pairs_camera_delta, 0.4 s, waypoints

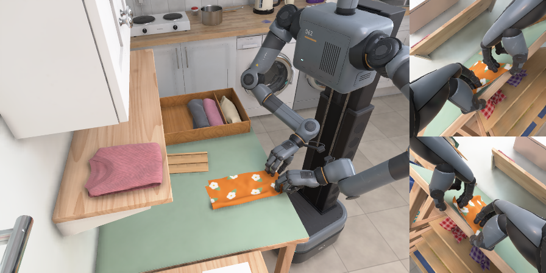R 290 144 1169, -28 85 45, -82 3 -57, 31, tips 17 25 123, 26 71 124, 6 74 124, -13 40 65. L 308 201 1097, -34 68 65, 93 33 14, 30, tips 17 -24 124, 26 -70 125, 6 -72 125, -13 -40 67. Base. Camera 1699, -5 -77 -64

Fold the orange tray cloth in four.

R: position x=+6 y=+2 z=+1 rotation rx=-4.6 ry=-5.0 rz=+5.9 grip=-10 thumb thumb_x=+0 thumb_y=+4 thumb_z=+0 index index_x=+0 index_y=-6 index_z=+0 middle middle_x=+0 middle_y=-8 middle_z=+0 ring ring_x=+0 ring_y=+0 ring_z=+1 | L: position x=+6 y=+0 z=+3 rotation rx=+1.3 ry=-5.7 rz=+6.8 grip=-7 thumb thumb_x=+0 thumb_y=-4 thumb_z=-1 index index_x=+0 index_y=+3 index_z=+0 middle middle_x=+0 middle_y=+3 middle_z=-1 ring ring_x=+0 ring_y=+0 ring_z=+0
